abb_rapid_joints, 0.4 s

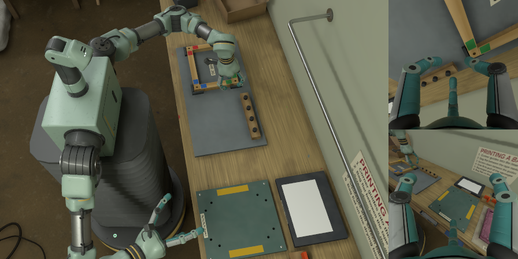R joints -8 47 58 128 -100 96 -118, 357 -381 286, 73 64 -25, 53 -76 -38, 142, tips 0 -82 147, 71 41 147, -71 41 147. L joints 71 48 -66 103 -148 121 110, 521 275 92, 13 1 -99, -18 98 -1, 51, tips 0 33 147, 28 -17 147, -29 -17 147. Torso joints 352. Base. Camera 465 -700 1347, -6 51 -86, 100 2 -6
T_ROB_R: MoveAbsJ [-7.7,46.9,58.2,127.8,-99.6,96.1,-117.6], vmax, fine, tool0;
T_ROB_R: g_MoveTo 142.1;
T_ROB_R: Set_thumb [0.0,-81.8,146.7];
T_ROB_R: Set_index [70.7,40.8,146.7];
T_ROB_R: Set_middle [-70.7,40.8,146.7];
T_ROB_L: MoveAbsJ [71.3,47.7,-66.2,103.2,-148.0,121.1,109.7], vmax, fine, tool0;
T_ROB_L: g_MoveTo 50.5;
T_ROB_L: Set_thumb [0.0,33.3,146.6];
T_ROB_L: Set_index [28.3,-16.9,146.6];
T_ROB_L: Set_middle [-28.9,-17.0,146.6];
Set_torso [352.3];
Set_base [0.0,0.0,0.0];

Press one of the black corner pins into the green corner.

T_ROB_R: MoveAbsJ [-7.8,46.8,58.4,127.9,-99.6,96.2,-117.7], vmax, fine, tool0;
T_ROB_L: MoveAbsJ [75.8,34.4,-71.4,78.7,-145.2,120.3,100.9], vmax, fine, tool0;
T_ROB_L: g_MoveTo 50.4;
T_ROB_L: Set_thumb [0.0,33.8,146.8];
T_ROB_L: Set_index [28.7,-16.9,146.6];
T_ROB_L: Set_middle [-29.6,-17.0,147.0];
